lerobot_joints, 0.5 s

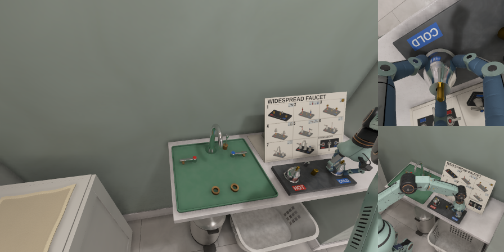R joints 53 42 68 9 65 -87, 360 -492 47, 0 0 -100, 86 51 0, 40, tips 0 -29 146, 24 13 145, -25 14 145. Torso joints 235. Base. Camera 59 196 604, 77 -12 -63, -16 -99 0
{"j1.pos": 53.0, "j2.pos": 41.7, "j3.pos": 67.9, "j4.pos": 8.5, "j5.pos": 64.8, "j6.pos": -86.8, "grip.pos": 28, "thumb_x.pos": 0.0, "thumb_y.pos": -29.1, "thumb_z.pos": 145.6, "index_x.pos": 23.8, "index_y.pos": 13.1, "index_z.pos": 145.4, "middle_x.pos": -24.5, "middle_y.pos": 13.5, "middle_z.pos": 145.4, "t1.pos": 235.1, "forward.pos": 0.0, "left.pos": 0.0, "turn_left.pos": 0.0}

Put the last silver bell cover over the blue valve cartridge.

{"j1.pos": 53.0, "j2.pos": 42.0, "j3.pos": 68.0, "j4.pos": 8.5, "j5.pos": 64.4, "j6.pos": -86.8, "grip.pos": 33, "thumb_x.pos": 0.0, "thumb_y.pos": -33.9, "thumb_z.pos": 145.7, "index_x.pos": 27.5, "index_y.pos": 15.4, "index_z.pos": 145.5, "middle_x.pos": -28.0, "middle_y.pos": 15.8, "middle_z.pos": 145.4, "t1.pos": 235.1, "forward.pos": 0.0, "left.pos": 0.0, "turn_left.pos": 0.0}
